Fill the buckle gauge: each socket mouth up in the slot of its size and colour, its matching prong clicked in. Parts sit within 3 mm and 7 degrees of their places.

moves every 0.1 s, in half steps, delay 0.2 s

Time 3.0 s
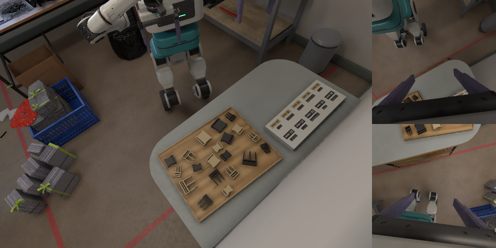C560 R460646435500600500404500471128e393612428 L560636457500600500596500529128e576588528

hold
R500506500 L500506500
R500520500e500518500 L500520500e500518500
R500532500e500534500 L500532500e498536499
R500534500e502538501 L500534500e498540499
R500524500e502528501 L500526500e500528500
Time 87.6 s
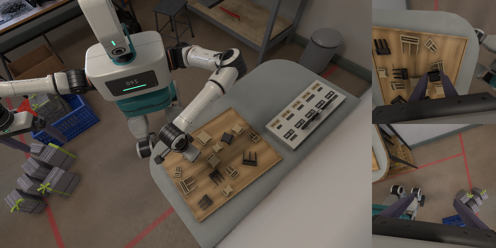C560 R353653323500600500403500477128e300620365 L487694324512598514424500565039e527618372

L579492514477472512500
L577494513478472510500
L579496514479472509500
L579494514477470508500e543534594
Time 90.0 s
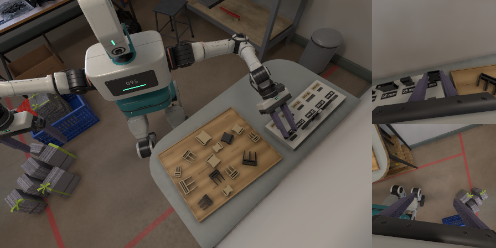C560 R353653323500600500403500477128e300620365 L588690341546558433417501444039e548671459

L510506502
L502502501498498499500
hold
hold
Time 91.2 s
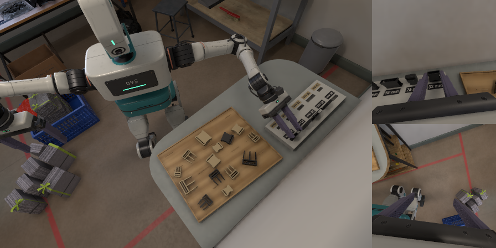C560 R353653323500600500403500477128e300620365 L595694342556550434423501436039e547672460

L500514500
L500510500
L500506500
L500504500
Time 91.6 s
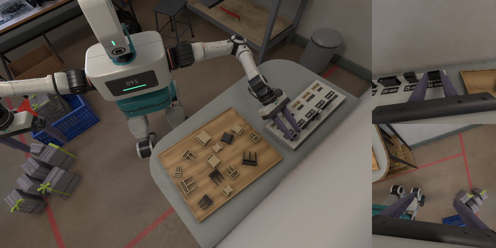C560 R353653323500600500403500477128e300620365 L595697342556550434423501436039e546674460

hold
hold
hold
L500500500500500500515
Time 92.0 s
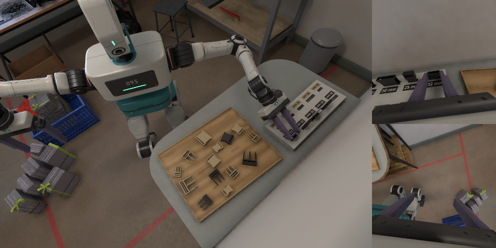C560 R353653323500600500403500477128e300620365 L595698342556550434423501436039e546674460

L500500500500500500508
hold
hold
hold
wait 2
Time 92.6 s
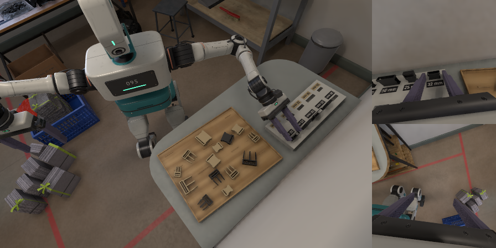C560 R353653323500600500403500477128e300620365 L595698342556550434423501436054e546674460

hold
hold
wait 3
L496490505
L490480509
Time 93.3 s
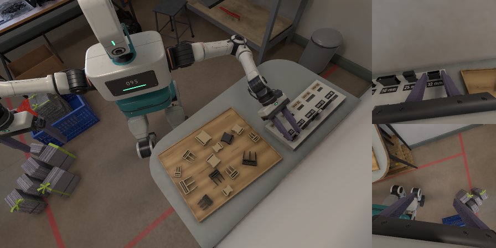C560 R353653323500600500403500477128e300620365 L595698342556550434423501436047e546674460

L481476505505496504500
L474476495509490510500
L463480480513482514500e543430449
L452488471516476518500e551404420
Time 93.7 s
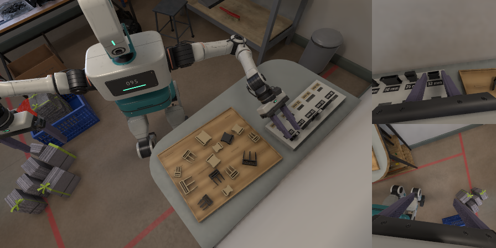C560 R353653323500600500403500477128e300620365 L593695343556551434424501436047e546673460

L446496464518474519500
L448496465517474520500
L448496465517474522500
L446496464516474524500
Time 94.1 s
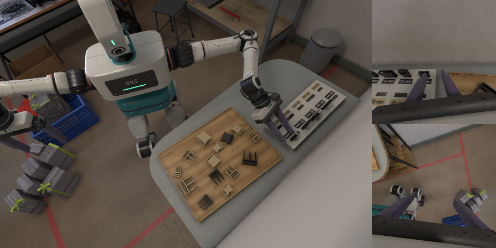C560 R353653323500600500403500477128e300620365 L583692337558565451435500424047e556656444

L446498464514476523500
L446498464514476523500
L448498463511474524500
L447500462511474526500
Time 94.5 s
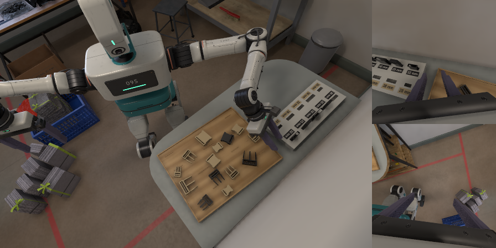C560 R353653323500600500403500477128e300620365 L571691330553579471451500413047e557638421

L446500464509476525500
L447500462506476526500
L448500463506474526500
L448502463504474526500
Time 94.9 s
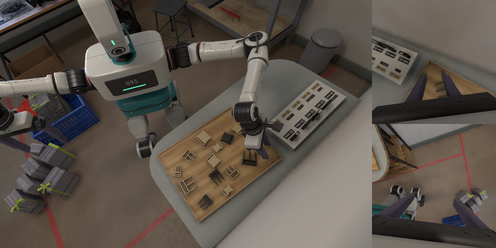C560 R353653323500600500403500477128e300620365 L559691322541590487469501405047e552630403

L447500462504476528500
L448500463502476527500
L448502463500476526500e473498456
L448504463500474526500
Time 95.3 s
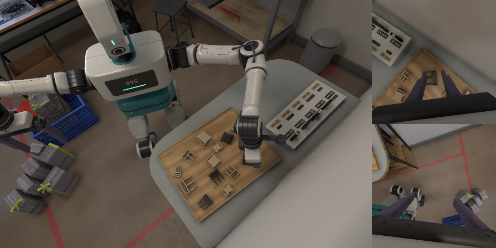C560 R353653323500600500403500477128e300620365 L547691314523597498489501401047e546628389

L448502463497474527500
L448502463497476527500
L448502463495476526500
L448504463494474526500
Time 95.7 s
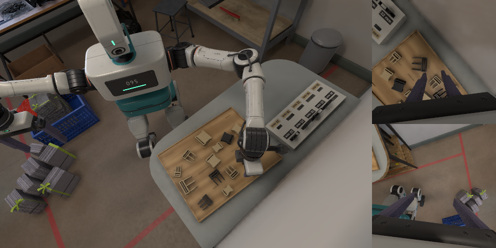C560 R353653323500600500403500477128e300620365 L536691306503600501508501400047e540629380

L448504463491474527500
L448504463491474527500
L448504463491474527500
L447504462489476526500
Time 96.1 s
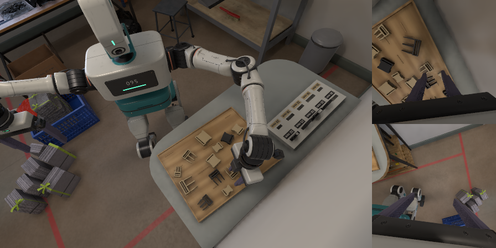C560 R353653323500600500403500477128e300620365 L524692298484599495527500404047e537632376

L448506463487476525500
L448508463485474524500
L450510464486474522500
L452510465486476522500
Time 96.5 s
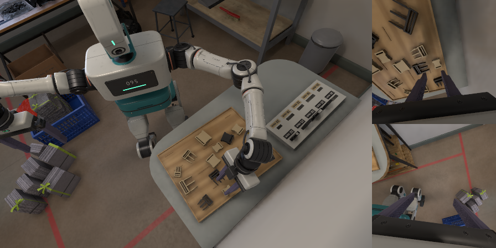C560 R353653323500600500403500477128e300620365 L513693289467593484545500411047e539636375

L459510469487478521500
L467510475487482516500
L477512484489488511500
L486512492493492506500
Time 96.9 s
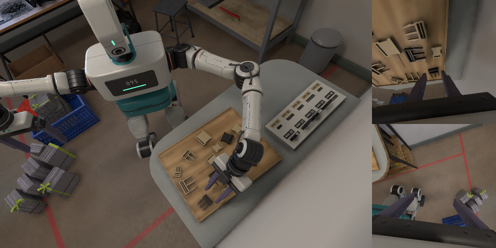C560 R353653323500600500403500477128e300620365 L502695282457584468561500420047e542640378

L495508496498496504500
hold
L500500500
hold
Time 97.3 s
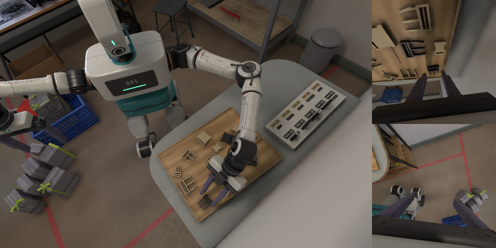C560 R353653323500600500403500477128e300620365 L499697280455580461566500425047e543643380

hold
L500510500
L497520501
L497526501
L500524500
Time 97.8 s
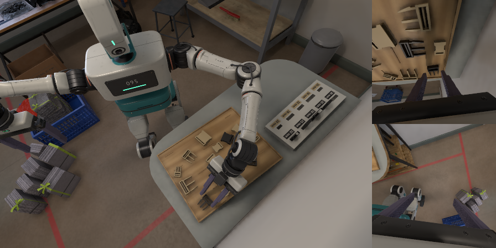C560 R353653323500600500403500477128e300620365 L499698280455580461566500425047e543643380

L503518499
L501510498
hold
hold
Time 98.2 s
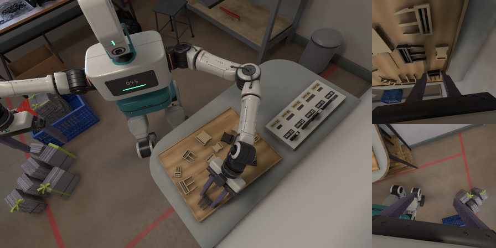C560 R353653323500600500403500477128e300620365 L499703280455580461566500425047e544645380

L500500500498500499460
L500500500498500499460
L502500501500498500460
L500500500500500500460
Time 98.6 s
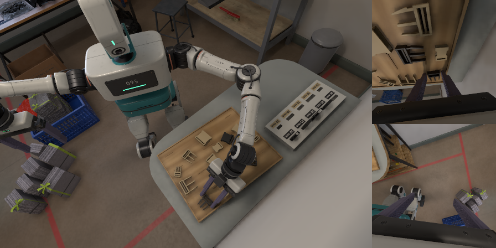C560 R353653323500600500403500477128e300620365 L498704279455580461566500425047e544645380

L500498500500500500500
L499492502e499492497
L499484502e499484502
L500478500
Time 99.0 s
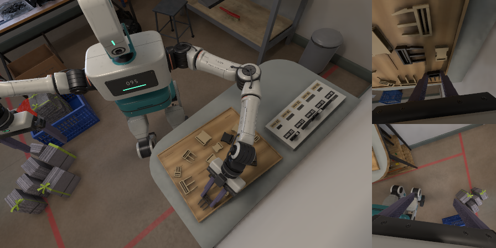C560 R353653323500600500403500477128e300620365 L499704280455580460566500425039e544645380

L500480500
L498488499
L498496499
hold
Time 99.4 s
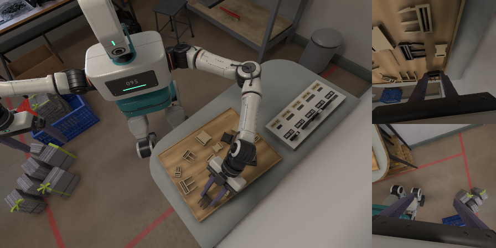C560 R353653323500600500403500477128e300620365 L499700280455580460566500425039e544642380

hold
L508494506500504496500
L517486511499508491500
L527482518500512485500
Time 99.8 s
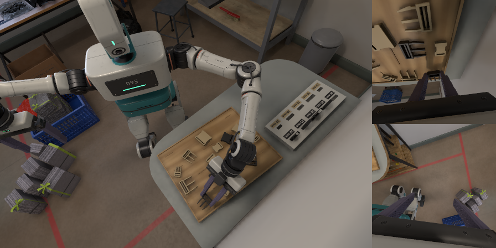C560 R353653323500600500403500477128e300620365 L499699280455580460566500425039e544642380

L536484524500514480500
L548484531498518475500
L554482536497520471500
L558482538500522470500
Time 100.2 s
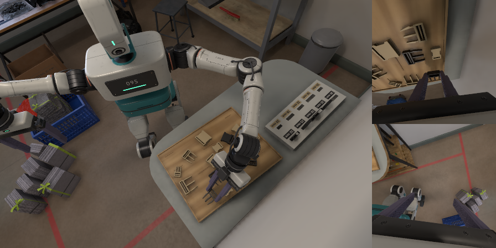C560 R353653323500600500403500477128e300620365 L505695284462585463558491419039e544639382

L558486538500522470500
L558486538499522471500
L557486539497520471500
L557486539498520469500
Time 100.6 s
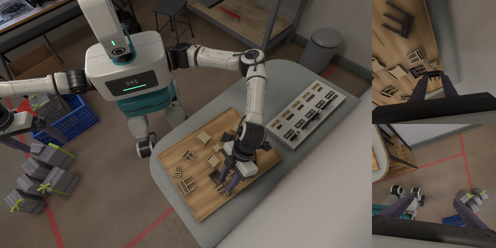C560 R353653323500600500403500477128e300620365 L518692292476591467540478411039e547635388

L560488538500522470500
L560488538500522470500
L558488538497522471500
L557488539497522471500
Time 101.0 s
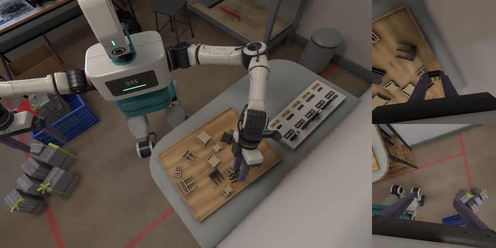C560 R353653323500600500403500477128e300620365 L531689301492594468519470407039e550633395

L557490539500520470500e513496542
L558490538500520470500e511500540
L558488538500522470500e512506544
L559490540499520471500e512510549
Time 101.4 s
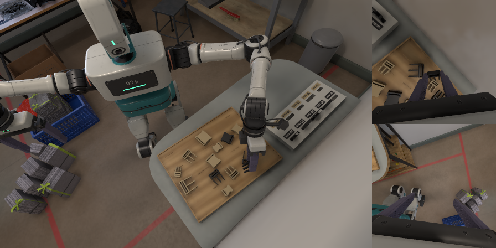C560 R353653323500600500403500477128e300620365 L544686309509594466496466406039e553633404

L560490538497520471500
L560492538498522469500
L560492538498522469500
L560492538499520471500
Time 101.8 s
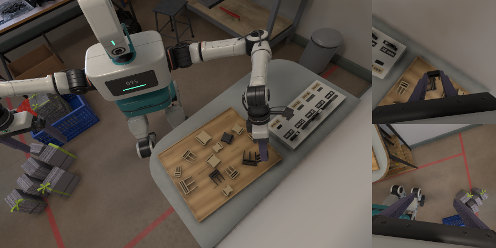C560 R353653323500600500403500477128e300620365 L557684317523589461473468409039e556636415

L557492539499520471500
L557492539497522471500
L560494538497522471500
L560496538498520469500
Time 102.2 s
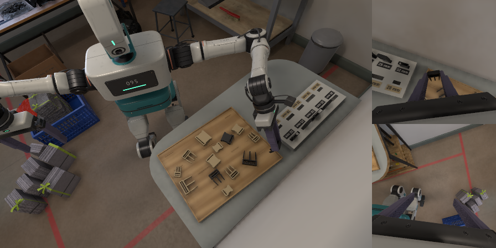C560 R353653323500600500403500477128e300620365 L570682326536582455452475416039e558642427

L559496540498520469500
L559496540497520471500
L558498538499520471500
L550502532499518476500e481544551
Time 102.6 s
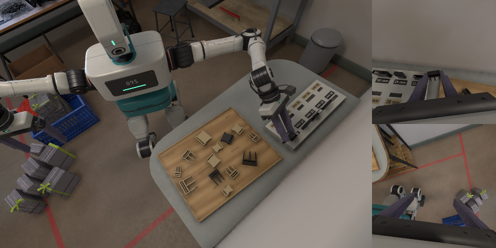C560 R353653323500600500403500477128e300620365 L581681333545573448437485424039e557652441

L539504525498514480500
L527508518498510484500
L517510511500506489500
L507506505500504496500
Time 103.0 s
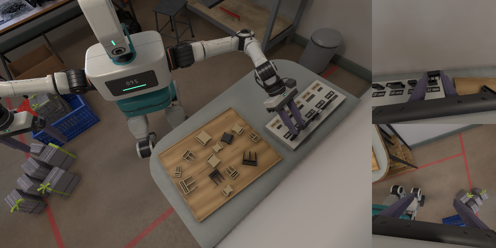C560 R353653323500600500403500477128e300620365 L593682341550562440425498434039e553661452

hold
L500500500
hold
hold
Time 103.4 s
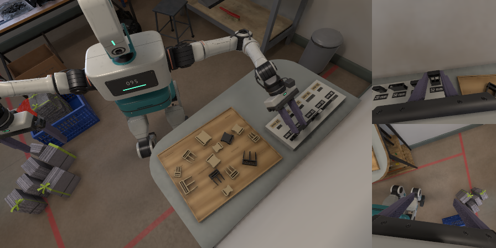C560 R353653323500600500403500477128e300620365 L594683342551560439423500436039e551663455

L500504500
L502510501
L502512501
L500512500
L500510500
L500510500
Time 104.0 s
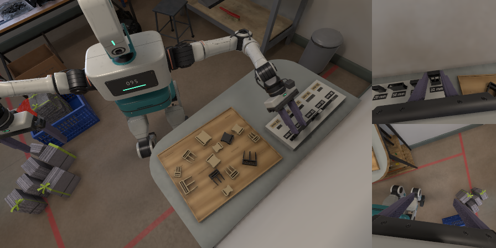C560 R353653323500600500403500477128e300620365 L595684342551560439423500436039e551663456

L500510500
L500508500498500499500
hold
hold
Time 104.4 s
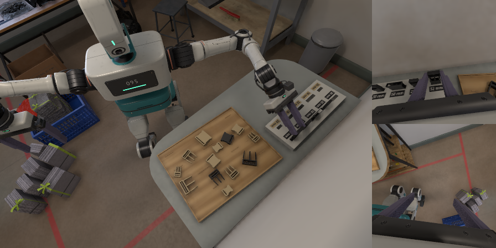C560 R353653323500600500403500477128e300620365 L595687342551561439423500436039e551663456

hold
L500510500
L500518500
L499522502
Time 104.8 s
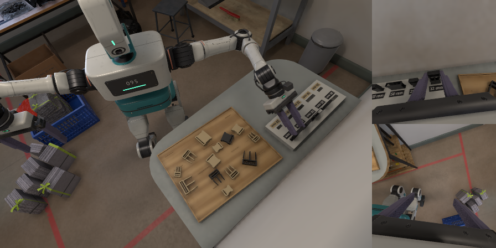C560 R353653323500600500403500477128e300620365 L595687342551560438423500436039e551663456

L499522502
L500520500
L500516500
L500510500
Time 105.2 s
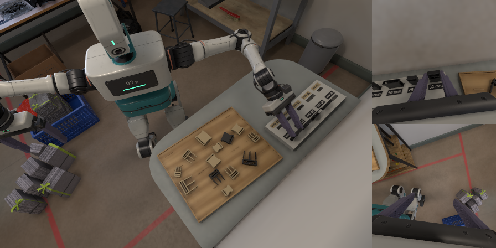C560 R353653323500600500403500477128e300620365 L595692342551560438423500436039e550663457

L500512500
hold
L500508500
L500500500
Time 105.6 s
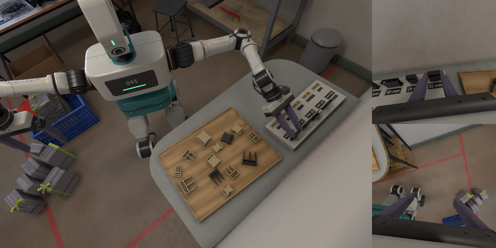C560 R353653323500600500403500477128e300620365 L595693342551559438423500436039e550663458

L500492500
hold
L500494500
hold
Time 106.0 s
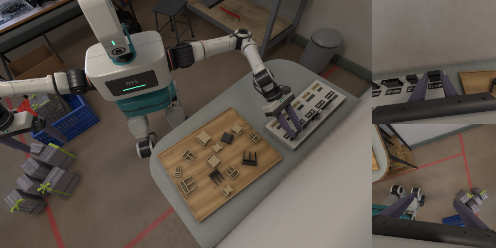C560 R353653323500600500403500477128e300620365 L595692342551560438423500436039e550663457

hold
L500502500
L500506500500500500515
L500506500500500500508
hold
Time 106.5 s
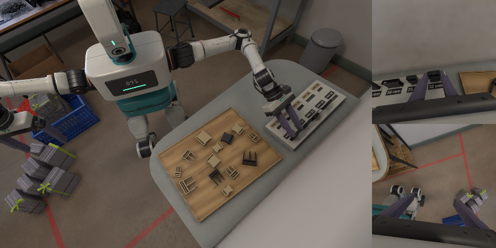C560 R353653323500600500403500477128e300620365 L595692342551560438423500436039e550663457

hold
hold
hold
hold
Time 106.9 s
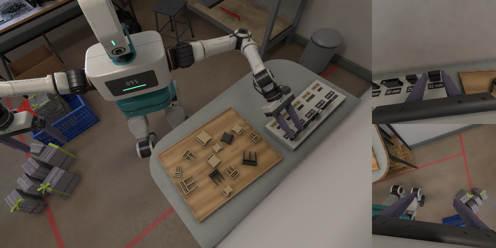C560 R353653323500600500403500477128e300620365 L595693342551560438423500436047e550663458

hold
L496490505e497510501
L490480509502500501500
L483476504505494504500
L477480492509486508488
L465486479514480513500
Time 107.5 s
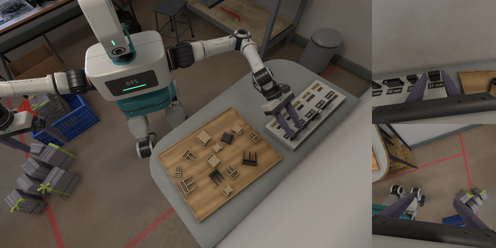C560 R353653323500600500403500477128e300620365 L594691343551560438423500436047e550664458

L456492471517476516500
L453496467517474520500
L453498467517472522500
L452498465517472522500
